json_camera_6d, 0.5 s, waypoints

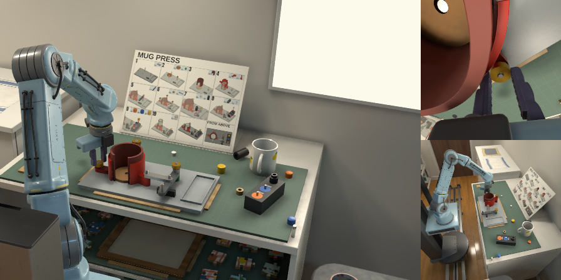R -330 56 1678, -5 88 47, -70 30 -65, 25. Base. Camera 1762, 5 -89 -46
{"arm": {"position": [-0.330, 0.056, 1.678], "rotation": [0.715, 0.362, -0.599, -0.698, 0.303, -0.649], "gripper": 0.025}, "base": [0.000, 0.000, 0.000]}

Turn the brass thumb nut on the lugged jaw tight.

{"arm": {"position": [-0.328, 0.057, 1.676], "rotation": [0.490, 0.431, -0.758, -0.870, 0.191, -0.454], "gripper": 0.020}, "base": [0.000, 0.000, 0.000]}
